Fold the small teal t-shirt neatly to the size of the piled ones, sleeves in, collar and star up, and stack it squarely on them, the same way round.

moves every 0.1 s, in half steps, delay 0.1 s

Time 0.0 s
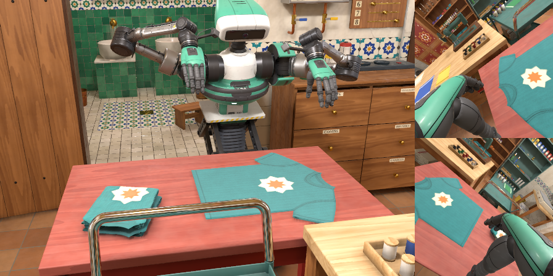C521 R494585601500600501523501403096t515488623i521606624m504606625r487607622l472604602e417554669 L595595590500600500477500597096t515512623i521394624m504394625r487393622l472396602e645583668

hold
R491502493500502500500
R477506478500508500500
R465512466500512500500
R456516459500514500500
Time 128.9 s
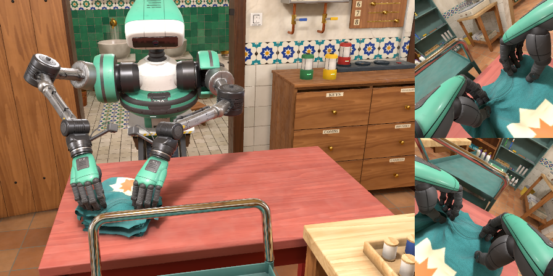C521 R430641498522597505521500402028t515525625i521568626m504568626r487568622l472570609e365566584 L456643498478598501524504597006t516461623i521442625m504439625r487442622l472441609e522594590

R500500500504500499500t500498500i500503500r500503500 L500500500498500500500t503477489i499515494m501507497
R500500500504500499500t500496500i500504500m500504500r500504500l500504500 L500500500498500500500t503477489
R500500500504500501500t500498500m500502500 L500500502498500500500t503477489i499516494l500501500
R500500500504500501500t500495500i500505500m500504500r500504500l501505500 L500500502498500502500t503476489m500507498
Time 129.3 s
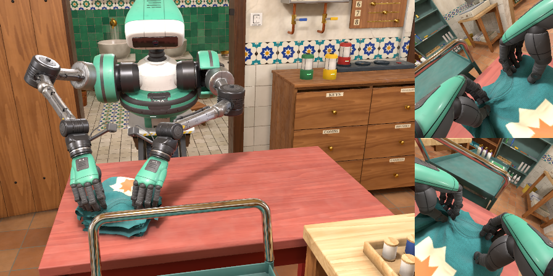C521 R430641498522597508521504402035t515522625i521572626m504572626r487573622l472574609e365567583 L456643498479598500524506597004t516460622i521441625m504440624r487444622l472443609e523594590

Rt500498500i500502500m500502500r500502500l501502500 Lr501502499
R500498500504500501500t500494500i500505500m500505500r500505500l500505500 Li499517493m500508497l500501500
R500498500t500496500 Lt503476489i499518493r500503499
R502504500 Ll500501500
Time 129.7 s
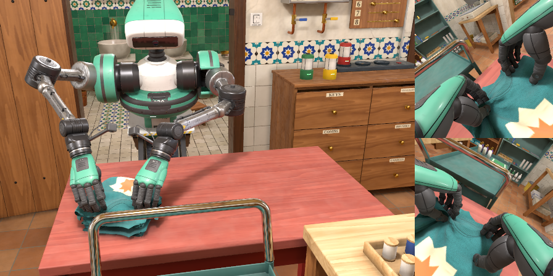C521 R430641498522597511521506402044t515517625i521577626m504576626r487577622l472579609e366568583 L456643498478597499524507597003t516459622i520441625m504441625r488445622l472444609e524594590

R502508500 Ll500501500
R500508500 Lt503475488i501519493m501508497
R500508500
R500508500 Ll500501500
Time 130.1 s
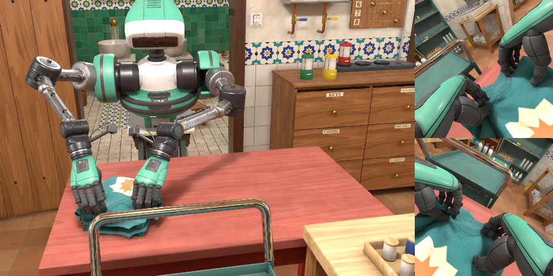C521 R430643498522597511521506402047t515516625i521578626m504578626r487579622l472581609e366568582 L456643498478597499524507597003t516459623i521441626m504441625r487446622l472445609e524594590

R500508500 Lm500509496r501502500
Rm500501500 Li497519492
hold
Lt502474487r500502499
hold
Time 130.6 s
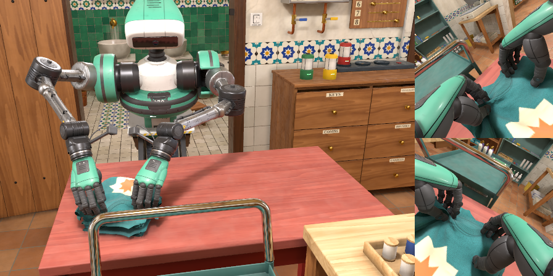C521 R430643498522597510521506402048t515515624i521578626m504577625r488579621l472581609e366568582 L456643498478597499524507597003t516459623i522441626m504441625r487447622l472446609e524594590

Rm500502501r501500500
hold
Rt501501500i500499500l500499500
R500504502500500500500
R500502502498500500500t500502500i500498500m500500501r500499500
R500502502496500499500t500505499i500497499m500499500r499493500l500494500
Rt501512498i500493499m500497499l500493500
Rt501521496i499489498m500494499r500494500
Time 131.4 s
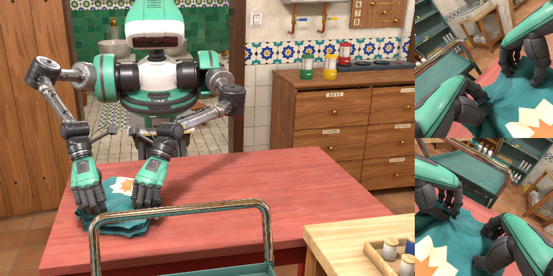C521 R430643498522597509521504402044t515517624i521576625m504577625r488577622l472579609e366568583 L456643498478597499524507597003t516459623i522441626m504441625r487447622l472446609e524594590

R500502502500500500500t502525494i499487498m500492499l500497500
R500500502498500500500t501519495i500489498m500492499r500495500l500496500
Rt500508498m500493499r500494500l501494500
R500500500498500500500t499498502i500498500m500495500r500493500l501493500
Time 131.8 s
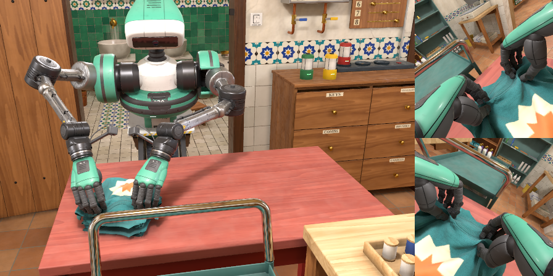C521 R430644498522597507521503402007t517543619i521562623m504569624r488570622l472571609e366567583 L456643498478597499524507597003t516459623i522441626m504441625r487447622l472446609e524594590

Rt499495503r500494500
R500500500498500500500t499494502i500501501r500497500l500498500
Rt499491503i500503502m500500501r500500499l500501500
Rt499489503i500505502m500501501r500502500l500503500
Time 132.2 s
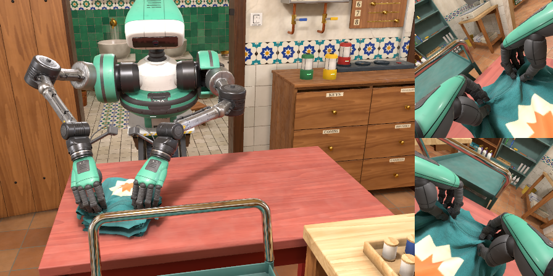C521 R430643498522597506521501402010t516538622i521561624m504566624r488564622l473566609e365567583 L456643498478597499524507597003t516459623i522441626m504441625r487447622l472446609e524594590

R500500502498500502500t499493502i500502501m500500501r500501500l500501500
Rt500500501r500496500l500496500
Rt500507498i500497499m500499499r500495500
R500502500498500500500t501513497i500494499m500497499l500496500
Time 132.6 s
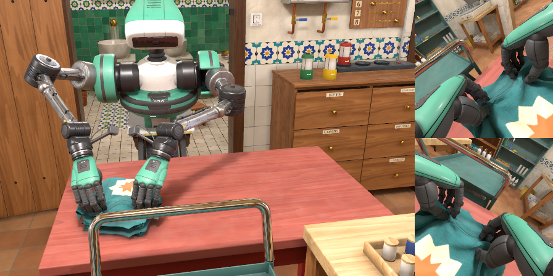C521 R430643498522598505521500402020t515530624i521565625m504566625r488565622l473566609e365567583 L456643498478597499524507597003t516459623i522441626m504441625r487447622l472446609e524594590

Rt501517494i500491497m500495498r500497500
R500500500498500500500t502521491i500488496m500493498
R500500500498500500500t502519492i500489496m500493498r500497500l500498500
R500500502498500500500t502516493r500498500
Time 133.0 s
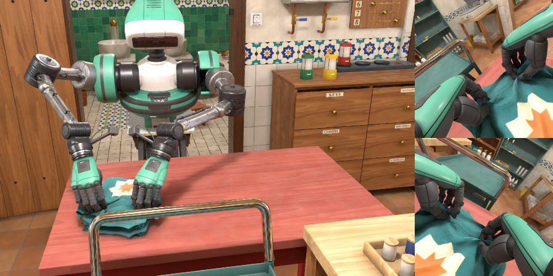C521 R430644498522598504521499402001t516545620i521559624m504562624r488561622l473562609e365566583 L456643498478597499524507597003t516459623i522441626m504441625r487447622l472446609e524594590

R500500502498500500500i499488496m500495499r500498500
R500500502498500500500t502516492i499487495m500494498r500497500l500498500
R500500500498500500500i499486495
R500500500498500500500t502517492m500494498l500498500
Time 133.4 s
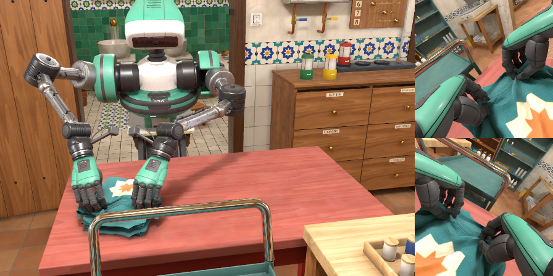C521 R430644498522598502521497402000t516546620i521559624m504560624r487558622l472560609e365566584 L456643498478597499524507597003t516459623i522441626m504441625r487447622l472446609e524594590

R500500500498500500500i499485495r500498499
R500500502498500500500l500499500
R500500502498500500500t502518491m501494498r500498500l500499500
Ri498484494r500498500l500498500
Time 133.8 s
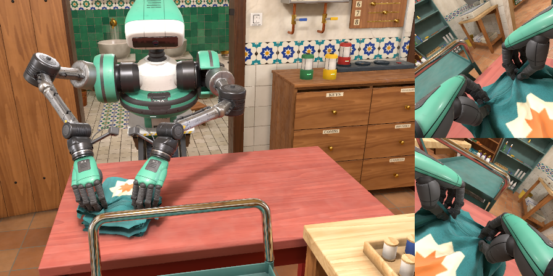C521 R430643498522598500522495402000t516546621i522559625m504559624r487557622l472558609e365565584 L456643498478597499524507597003t516459623i522441626m504441625r487447622l472446609e524594590

R500500500
Rt502519491m500493498r500498500
hold
Rt503519490l500499500
Rt503520490i500483494r500498499
hold
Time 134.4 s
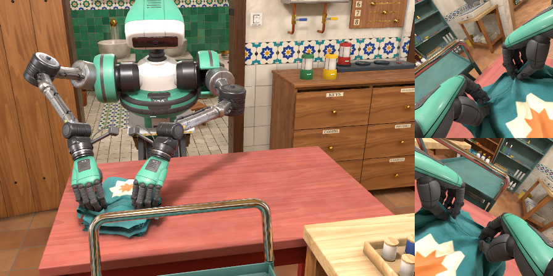C521 R430643498522598500522495402000t516547621i521559625m504558625r487555622l472556609e365565584 L456643498478597499524507597003t516459623i522441626m504441625r487447622l472446609e524594590

Ri499482493m501493497
Rm501492497r500498500l500499500
hold
R500496502498502500500 L500498502
R500490502 L500492502
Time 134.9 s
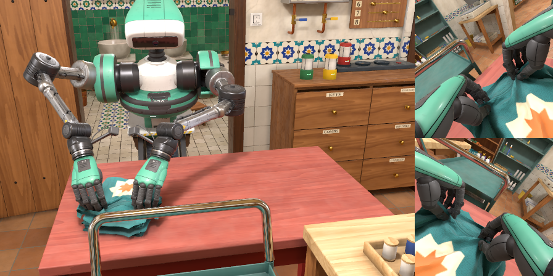C521 R430643498522598499521495402000t516547621i522559626m505558625r487553622l472555609e365565584 L456643498478597499524507597003t516459623i522441626m504441625r487447622l472446609e524594590

R499484504496500499500 L501484504
R499478506 L501478506498500500500e508482499
R499474508498502502500 L501474508
R500472510498502502500 L499474508498502500500
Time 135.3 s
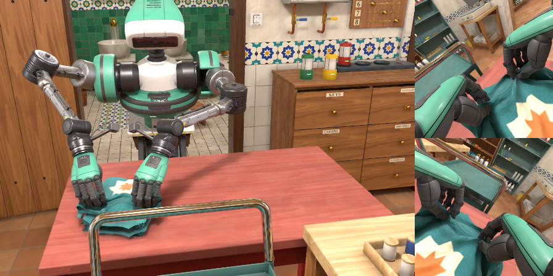C521 R430640499522597498521493402000t516547621i522559626m505557625r487553622l472555609e364563585 L456640499478598498524507597003t516459623i522441626m504441625r487447622l472446609e525593590

R500472510498502500500e486494510 L498474510
R500474512498502500500e478504511 L500472510498502500500
R500472514498502500500e478502513 L500472512498502500500
R500472516498502500500 L500470514498502500500
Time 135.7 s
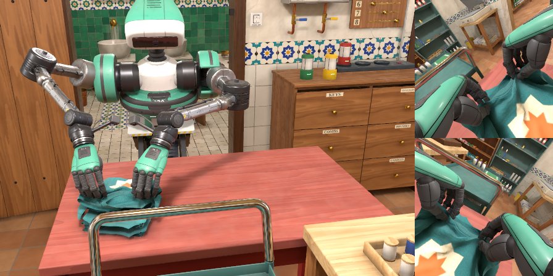C521 R430634502522597495519491402000t516547621i522559626m505557625r487553622l472555609e360562588 L456634501478598497525509596003t516459623i522441626m504441625r487447622l472446609e528589591

R499472518498502500500 L500472516498504500500
R501472520498502502500t502521489 L499470518496504501500
R501474522498502502500 L499474520
R500474524498504500500 L501474520498502500500
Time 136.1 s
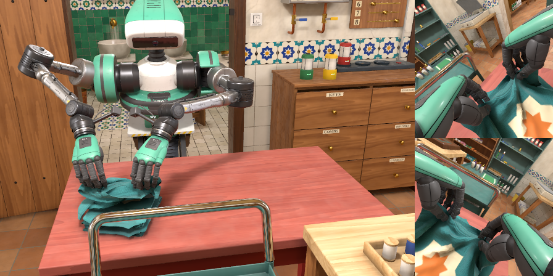C521 R430629505521597494518490402000t516547621i522559626m505557625r487553622l472555609e358559590 L456629504478597495527511596003t516459623i522441626m504441625r487447622l472446609e531588592

R498476524498504500500 L499476520498504500500
R501478522498502500500 L499478520
R501480522498502500500 L501482520498502500500
R501482522498502500500 L501482518498502500500
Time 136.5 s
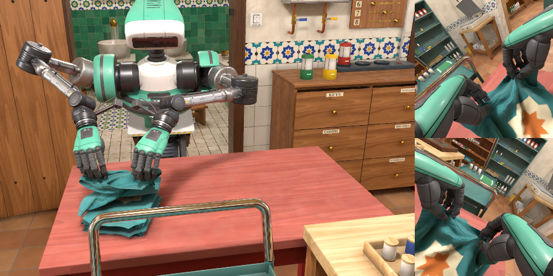C521 R430624509522597492516488402000t516547621i522559626m505557625r487553622l472555609e356557594 L456624508478597494529512595003t517459623i522441626m504441625r487447622l472446609e534586593

R499484520498502500500i498482493 L501484516
R501488518498502502500 L500486516498504500500
R500492512 L498490512
hold
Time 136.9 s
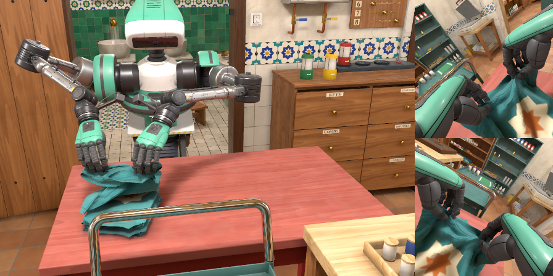C521 R430621513521597489514486402000t515547621i520559626m505557625r487553622l472555609e353555597 L456621511478597493531514594003t517459623i522441626m504441625r487447622l472446609e537585595

R500500502
L500500500
hold
R500498500
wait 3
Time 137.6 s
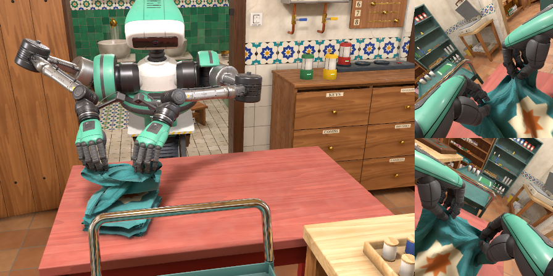C521 R430621513521597490514486402000t515547621i520559626m505557625r487553622l472555609e353555597 L456621511478597493531514594003t517459623i522441626m504441625r487447622l472446609e538585595

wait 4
R501494508 L501494508
R502490514498500500500 L502490514498500502500e511490506
R501486522 L503486523
R502486527496500499500 L502486527498500500500
R502488529 L502488529498500500500
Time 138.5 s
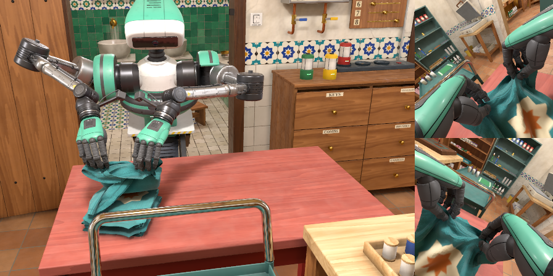C521 R430619517521597488514485402000t515547621i520559626m505557625r487553622l472555609e351554599 L456619515477597492531515594003t517459623i522441626m504441625r487447622l472446609e541583597

R502488527 L502488527496500499500
R502490525498500502500 L502490525
R503494521 L501492520
R500496512 L500496512
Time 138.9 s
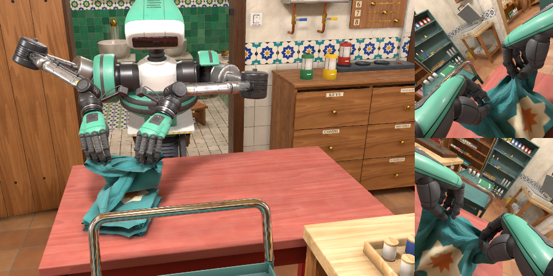C521 R430617522521597486514483402000t515547621i520559626m505557625r487553622l472555609e349554602 L457617520478597490531517594003t517459623i522441626m504441625r487447622l472446609e544582598

hold
R500500500
hold
hold
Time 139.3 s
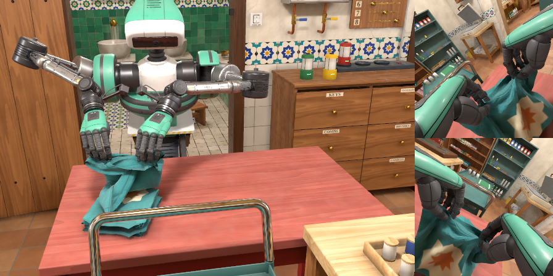C521 R430617523521597486514483402000t515547621i520559626m505557625r487553622l472555609e349554602 L457617521478597490531517594003t517459623i522441626m504441625r487447622l472446609e544582599

B494501500
B482504500
B465508500
L502490512498500502500 B452511500
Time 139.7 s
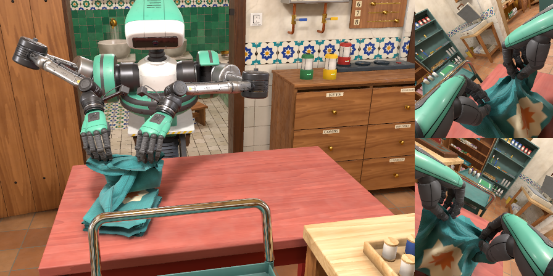C521 R431618526521597487514484402000t515547621i520559626m505557625r487553622l472555609e350554609 L457618524478597491531516594003t517459623i522441626m504441625r487447622l472446609e545582605

B445512499
B447512499
B454511499
B466508500
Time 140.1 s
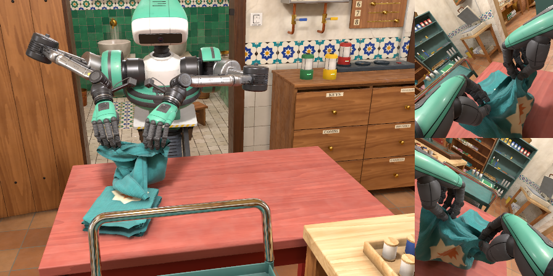C521 R432616548521597486514483403000t515547621i520559626m505557625r487553622l472555609e351553626 L459616546477597490531517593003t517459623i522441626m504441625r487447622l472446609e546582623

B482504500
hold
hold
hold
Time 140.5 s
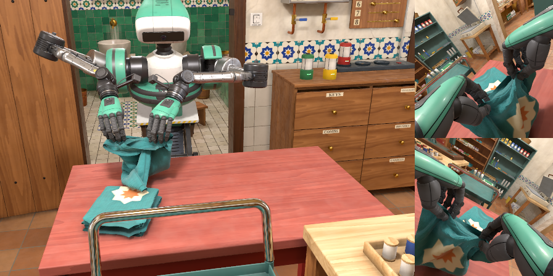C521 R433616557520597486514483402000t515547621i520559626m505557625r487553622l472555609e352554636 L460616555477597490531517594003t517459623i522441626m504441625r487447622l472446609e547582632

hold
hold
hold
hold
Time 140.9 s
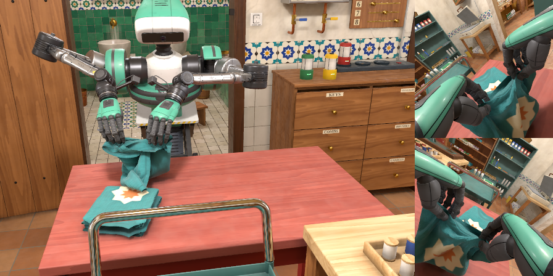C521 R433617557521597486514483402000t515547621i520559626m505557625r487553622l472555609e352553636 L460616554477597490531517594003t517459623i522441626m504441625r487447622l472446609e547582632

hold
hold
hold
hold
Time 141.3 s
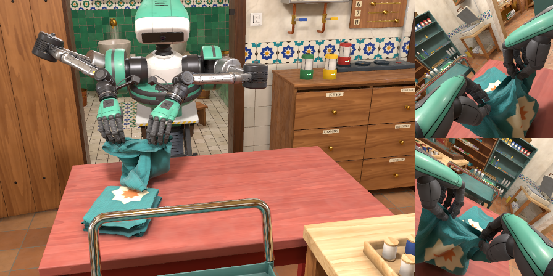C521 R433617556521597486514483402000t515547621i520559626m505557625r487553622l472555609e352554636 L459617554477597490531517594003t517459623i522441626m504441625r487447622l472446609e547582632

hold
hold
hold
hold
R502488500498500500500 L502488500498500500500
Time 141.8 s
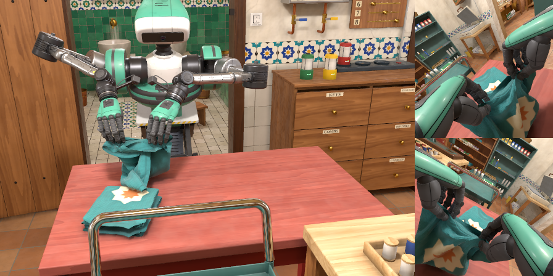C521 R433617556521597486514483402000t515547621i520559626m505557625r487553622l472555609e352554636 L459617554477597490531517594003t517459623i522441626m504441625r487447622l472446609e547582632

R504476501 L504476501498498500500
R504466499496498499500 L506464501496498499500
R506462499 L508462501496498499500
R508458499496498501500 L510460500496498499500
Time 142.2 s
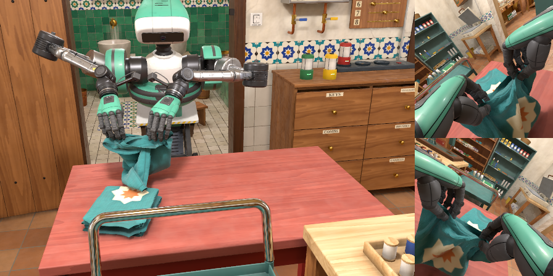C521 R434613556521597485514482403000t515547621i520559626m505557625r487553622l472555609e352552637 L460613554477597488530518594003t517459623i522441626m504441625r487447622l472446609e548581633

R510456498496496501500 L510456500496498501500
R511452496494496501500 L512452500496498501500
R513450496494496499500 L512450500496496499500
R515448496494496499500 L514448498494496499500e503474507
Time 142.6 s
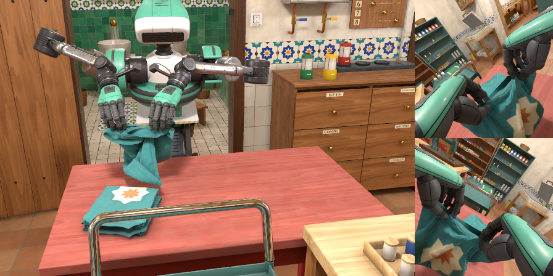C521 R436603555521596482517478404000t515547621i520559626m505557625r487553622l472555609e353549638 L463603554477596485528521593003t517459623i522441626m504441625r487447622l472446609e549577634

R515446496494496499500 L514446498494496501500
R517446495494496501500 L518446499494496501500
R519444493494496501500 L519446497494494501500t502475488
R522444491496496499500 L521444497494494499500
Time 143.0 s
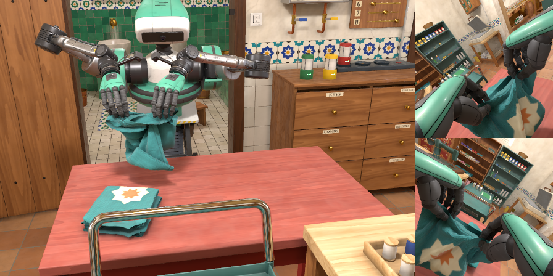C521 R439593554521595479519475405000t515547621i520559626m505557625r487553622l472555609e355546639 L465593553477595481526525593003t517458623i522441626m504441625r487447622l472446609e550574635

R522444491496494499500 L523444497494494499500
R524444492494494499500 L523444495494494499500
R524446492492494501500 L525446496494494501500l500501500e503476509
R526448490494494501500 L525448496496494501500
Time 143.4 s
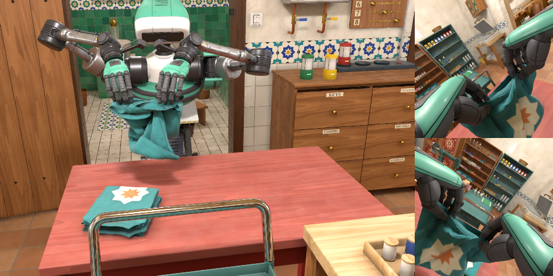C521 R444580551522594476523471407000t515547621i520559626m505557625r487553622l472555609e360542638 L471580552479594475521529593002t516458623i522441626m504441625r487447622l472446609e550569637

R526450490494492499500 L527448498496494499500
R526452488494492499500 L527450496494494499500
R526456488494494499500 L525454496494492499500
R526458490496494499500e520498487 L525458496496492499500
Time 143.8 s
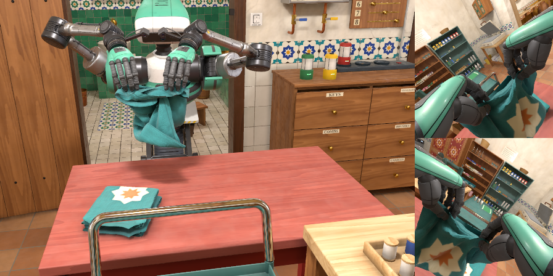C521 R450570549523593473528467410000t515547621i520559626m505557625r487553622l472555609e365540636 L476570550480593471517533593002t516458623i522441626m504441625r487447622l472447609e551565638

R526460492496494499500e517506480 L525460496496494499500
R522464491496494499500e514512478 L523466495496494499500
R522468491496494499500 L521468497496494499500
R520474491496494499500 L519472497496494499500
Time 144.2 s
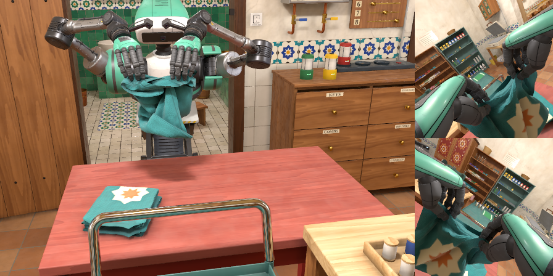C521 R455562546525593472532465412000t515547621i520559626m505557625r487553622l472555609e368541632 L481562549482593467513535593002t516458623i522441626m504441625r487447622l472447609e551563640

R517476495 L516476499
R509486497498498498500 L510486500498498500500
hold
R500498500 L500498500
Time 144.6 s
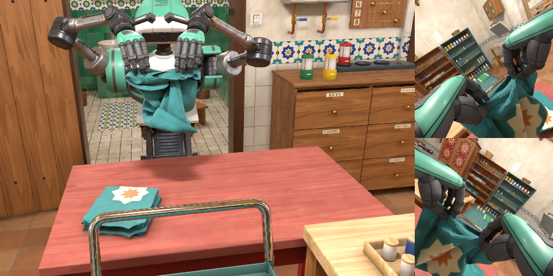C521 R458559545526592471534463413000t515547621i520559626m505557625r487553622l472555609e370541632 L484558549482592465511537592002t516458623i522441626m504441625r487447622l472447609e551562640

R500498500
hold
hold
hold
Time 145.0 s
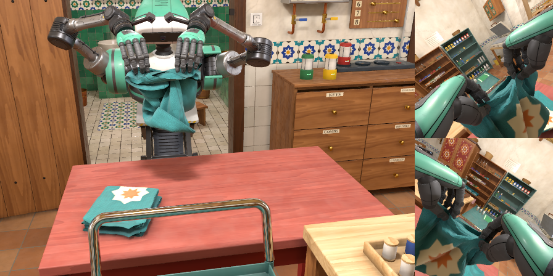C521 R458559545526592471534463414000t515547621i520559626m505557625r487553622l472555609e370541632 L484558549482592465511537592002t516458623i522441626m504441625r487447622l472447609e551562640

hold
B500501500
B499506500
B498514500
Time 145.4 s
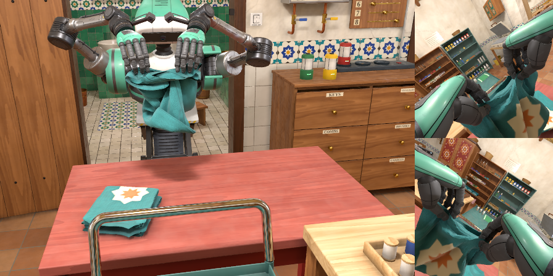C521 R458559545526592471534463414000t515547621i520559626m505557625r487553622l472555609e371541632 L484558549483592465511537592002t516458623i522441626m504441625r487447622l472447609e552562640

R504498503500500502500 B498523500
B497531500
B496539500
B495546500
